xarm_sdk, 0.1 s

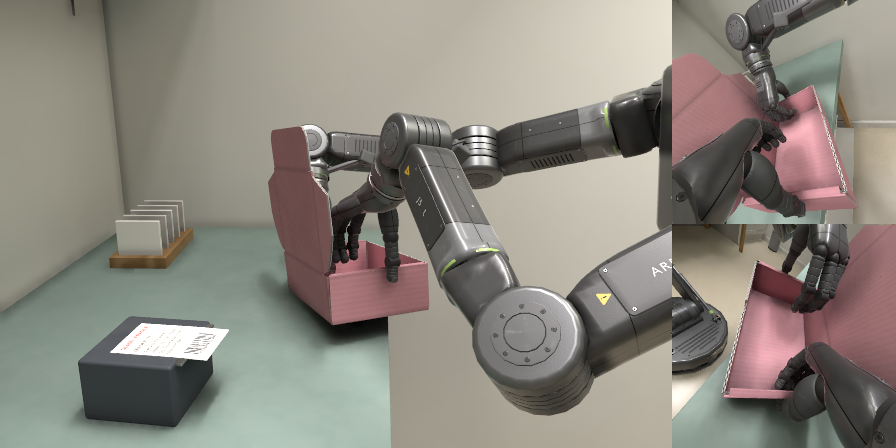R 583 -195 833, -13 -8 -99, -10 99 -7, 7, tips 6 28 124, 20 46 121, 4 53 122, -12 58 121, -25 60 110. L 500 -58 899, 1 -4 -100, -71 70 -3, 86, tips 11 10 123, 21 -91 125, 4 -91 125, -12 -92 122, -27 -91 108. Base. Camera 416 780 1200, 15 -95 -28, -99 -15 -1
right.set_servo_cartesian([583.4, -195.1, 832.6, -176.0, -7.6, -175.0])
right.set_gripper_position(59)
right.move_thumb(6.3, 28.1, 123.9)
right.move_index(20.4, 46.4, 121.1)
right.move_middle(4.4, 52.9, 122.4)
right.move_ring(-12.3, 58.5, 120.7)
right.move_little(-25.4, 60.4, 110.3)
left.set_servo_cartesian([499.9, -58.2, 898.9, -178.1, -1.2, -134.7])
left.set_gripper_position(758)
left.move_thumb(11.4, 9.6, 122.7)
left.move_index(21.2, -90.7, 125.1)
left.move_middle(3.9, -91.2, 125.2)
left.move_ring(-12.4, -91.7, 122.1)
left.move_little(-26.8, -91.3, 108.2)
base.move(0.0, 0.0, 0.0)

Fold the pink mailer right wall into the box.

right.set_servo_cartesian([582.1, -185.2, 830.4, -175.4, -7.7, -175.5])
right.set_gripper_position(0)
right.move_thumb(17.0, 58.4, 113.7)
right.move_middle(4.4, 53.2, 123.0)
right.move_ring(-12.2, 57.3, 120.1)
right.move_little(-27.7, 54.6, 109.1)
left.set_servo_cartesian([512.7, -46.5, 890.9, -175.9, -2.6, -139.8])
left.set_gripper_position(614)
left.move_thumb(19.4, -11.4, 123.7)
left.move_index(21.2, -90.9, 125.0)
left.move_middle(3.9, -90.9, 125.2)
left.move_ring(-12.4, -92.0, 122.0)
left.move_little(-27.9, -93.0, 108.3)
